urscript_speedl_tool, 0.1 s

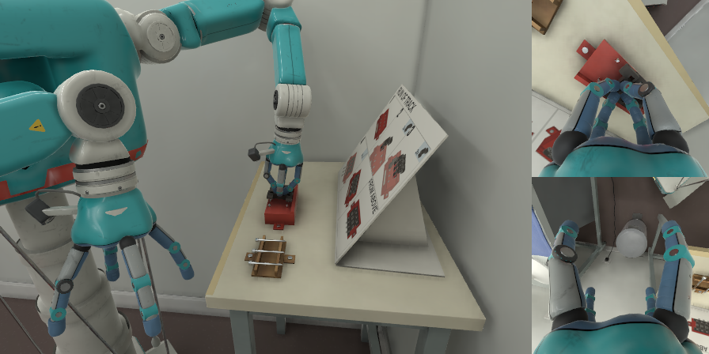R -173 277 281, 3 97 -22, 77 12 63, 126, tips 0 -73 123, 72 0 123, 0 72 123, -72 0 123. L 17 362 688, -14 99 3, -98 -15 16, 3, tips 0 8 123, 9 0 124, 0 -9 123, -9 0 123. Base. Camera 426, -2 43 90, 100 5 0

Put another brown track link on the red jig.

speedl(in_tool([0.000, 0.000, 0.000, 0.00, 0.00, 0.00]), a=5) # right
rq_move(0) # right
set_thumb([0.000, 0.000, 0.000]) # right
set_index([0.000, 0.000, 0.000]) # right
set_middle([0.000, 0.000, 0.000]) # right
set_ring([0.000, 0.000, 0.000]) # right
speedl(in_tool([-0.004, 0.008, 0.022, 0.27, -0.05, -0.01]), a=5) # left
rq_move(255) # left
set_thumb([0.000, 0.000, 0.000]) # left
set_index([0.000, 0.000, 0.000]) # left
set_middle([0.000, 0.000, 0.000]) # left
set_ring([-0.001, 0.010, -0.005]) # left
set_base([0.000, 0.000, 0.00])
